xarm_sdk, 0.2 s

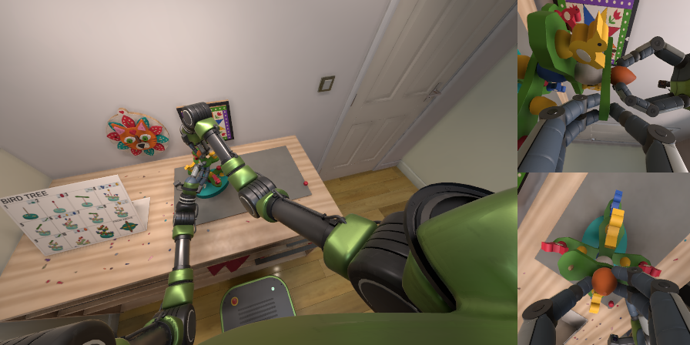R 696 100 270, 0 0 -100, -70 -71 1, 20, tips 0 -20 144, 12 18 145, -12 17 145. L 639 90 241, 86 -51 1, -1 0 100, 7, tips 0 14 145, 12 -11 147, -12 -11 146. Base. Camera 104 -18 842, 58 -16 -80, -26 -97 0
right.set_servo_cartesian([695.9, 99.9, 269.5, 179.7, -0.1, -44.6])
right.set_gripper_position(134)
right.move_thumb(0.0, -19.7, 143.5)
right.move_index(11.5, 17.7, 145.4)
right.move_middle(-11.5, 16.9, 145.3)
left.set_servo_cartesian([638.7, 90.5, 240.9, 89.6, -0.1, 59.3])
left.set_gripper_position(49)
left.move_thumb(0.0, 13.8, 145.4)
left.move_index(11.5, -10.6, 146.9)
left.move_middle(-11.5, -10.6, 146.4)
base.move(0.0, 0.0, 0.0)

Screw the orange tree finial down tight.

right.set_servo_cartesian([695.6, 99.9, 262.6, 179.7, -0.2, -49.3])
right.set_gripper_position(35)
right.move_thumb(0.0, 9.2, 128.8)
right.move_index(11.5, -6.0, 134.8)
right.move_middle(-11.5, -7.0, 134.6)
left.set_servo_cartesian([639.2, 89.8, 238.9, 90.3, 0.0, 59.4])
left.set_gripper_position(0)
left.move_thumb(0.0, -19.2, 124.7)
left.move_index(11.5, 14.6, 133.8)
left.move_middle(-11.5, 12.5, 134.4)
